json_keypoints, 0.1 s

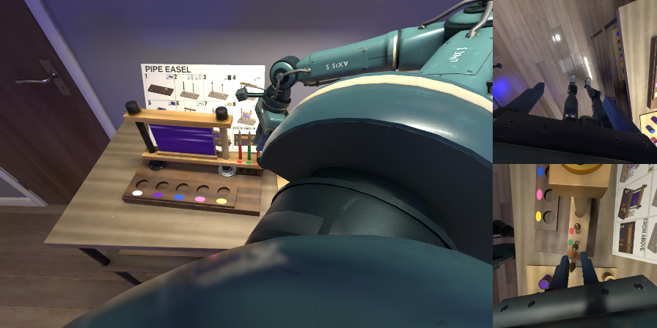R 303 -470 164, 18 19 -97, 72 -70 0, 22. L 376 180 337, 0 0 -100, 0 -100 0, 110. Base. Head -56 48. Camera 73 -65 593, 37 -55 -74, -83 -56 0
{"right": {"points": [281.8, -492.4, 279.9, 288.4, -455.2, 164.1, 318.3, -484.4, 164.0]}, "left": {"points": [376.0, 179.9, 456.6, 376.1, 114.8, 336.6, 375.9, 244.8, 336.6]}, "base": [0.0, 0.0, 0.000], "head": [-0.976, 0.840]}

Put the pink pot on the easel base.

{"right": {"points": [281.7, -492.5, 280.0, 288.4, -455.3, 164.2, 318.3, -484.5, 164.1]}, "left": {"points": [376.1, 179.9, 456.4, 376.2, 114.9, 336.4, 376.0, 244.8, 336.3]}, "base": [0.1, 0.0, 0.000]}
